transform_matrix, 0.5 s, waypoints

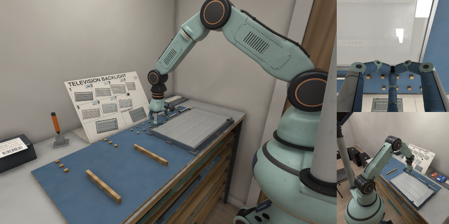R 536 67 36, 1 0 -100, 51 86 1, 11, tips 0 -14 131, 11 7 131, -12 6 131. Base. Camera -8 674 440, 57 -73 -37, -78 -62 1
matrix: -0.863 0.505 0.011 0.536 0.505 0.863 0.000 0.067 -0.010 0.005 -1.000 0.036; gripper: 0.011; thumb: 0.000 -0.014 0.131; index: 0.011 0.007 0.131; middle: -0.012 0.006 0.131
base: 0.000 0.000 0.000

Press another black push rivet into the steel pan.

matrix: -0.864 0.504 -0.001 0.535 0.504 0.864 0.004 0.067 0.003 0.003 -1.000 0.039; gripper: 0.012; thumb: 0.000 -0.016 0.133; index: 0.013 0.007 0.133; middle: -0.014 0.007 0.133
